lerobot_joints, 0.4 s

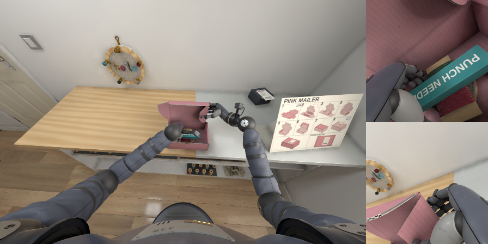R joints 15 15 -5 97 64 -50 32, 596 -110 161, 14 93 -34, 99 -15 1, 53, tips 14 9 124, 21 77 126, 4 78 125, -12 78 122, -28 80 109. L joints 30 14 -52 97 3 -79 50, 530 21 16, 1 -1 -100, -100 7 -2, 84, tips 14 4 124, 21 -95 126, 4 -95 125, -13 -97 122, -27 -97 106. Torso joints 725. Base. Head 0 50. Camera 125 0 633, 64 0 -77, 0 -100 0
{"right_j1.pos": 14.7, "right_j2.pos": 15.3, "right_j3.pos": -4.8, "right_j4.pos": 97.2, "right_j5.pos": 64.4, "right_j6.pos": -50.1, "right_j7.pos": 31.7, "right_grip.pos": 55, "right_thumb_x.pos": 14.3, "right_thumb_y.pos": 9.4, "right_thumb_z.pos": 123.7, "right_index_x.pos": 20.8, "right_index_y.pos": 77.3, "right_index_z.pos": 125.5, "right_middle_x.pos": 4.0, "right_middle_y.pos": 77.7, "right_middle_z.pos": 125.4, "right_ring_x.pos": -12.2, "right_ring_y.pos": 78.0, "right_ring_z.pos": 121.9, "right_little_x.pos": -27.6, "right_little_y.pos": 79.9, "right_little_z.pos": 108.8, "left_j1.pos": 29.6, "left_j2.pos": 13.5, "left_j3.pos": -52.3, "left_j4.pos": 97.1, "left_j5.pos": 3.3, "left_j6.pos": -79.5, "left_j7.pos": 50.2, "left_grip.pos": 87, "left_thumb_x.pos": 13.5, "left_thumb_y.pos": 3.8, "left_thumb_z.pos": 124.2, "left_index_x.pos": 21.1, "left_index_y.pos": -95.3, "left_index_z.pos": 125.6, "left_middle_x.pos": 4.1, "left_middle_y.pos": -95.0, "left_middle_z.pos": 124.7, "left_ring_x.pos": -12.6, "left_ring_y.pos": -97.2, "left_ring_z.pos": 121.8, "left_little_x.pos": -27.4, "left_little_y.pos": -97.1, "left_little_z.pos": 105.6, "t1.pos": 725.4, "forward.pos": 0.0, "left.pos": 0.0, "turn_left.pos": 0.0, "pan.pos": 0.1, "tilt.pos": 50.0}

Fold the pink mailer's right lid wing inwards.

{"right_j1.pos": 13.7, "right_j2.pos": 19.5, "right_j3.pos": -1.2, "right_j4.pos": 96.1, "right_j5.pos": 71.3, "right_j6.pos": -51.9, "right_j7.pos": 27.9, "right_grip.pos": 55, "right_thumb_x.pos": 15.2, "right_thumb_y.pos": 9.7, "right_thumb_z.pos": 124.4, "right_index_x.pos": 20.7, "right_index_y.pos": 76.6, "right_index_z.pos": 125.4, "right_middle_x.pos": 4.0, "right_middle_y.pos": 77.9, "right_middle_z.pos": 125.5, "right_ring_x.pos": -12.2, "right_ring_y.pos": 78.1, "right_ring_z.pos": 121.9, "right_little_x.pos": -27.6, "right_little_y.pos": 79.9, "right_little_z.pos": 108.8, "left_j1.pos": 29.1, "left_j2.pos": 13.7, "left_j3.pos": -52.7, "left_j4.pos": 96.5, "left_j5.pos": 2.5, "left_j6.pos": -78.5, "left_j7.pos": 50.7, "left_grip.pos": 85, "left_thumb_x.pos": 15.3, "left_thumb_y.pos": 1.2, "left_thumb_z.pos": 124.8, "left_index_x.pos": 21.0, "left_index_y.pos": -94.6, "left_index_z.pos": 125.5, "left_middle_x.pos": 3.8, "left_middle_y.pos": -96.2, "left_middle_z.pos": 125.1, "left_ring_x.pos": -12.6, "left_ring_y.pos": -96.6, "left_ring_z.pos": 121.7, "left_little_x.pos": -27.4, "left_little_y.pos": -97.1, "left_little_z.pos": 105.5, "t1.pos": 724.9, "forward.pos": 0.0, "left.pos": 0.0, "turn_left.pos": 0.0, "pan.pos": 0.2, "tilt.pos": 50.0}
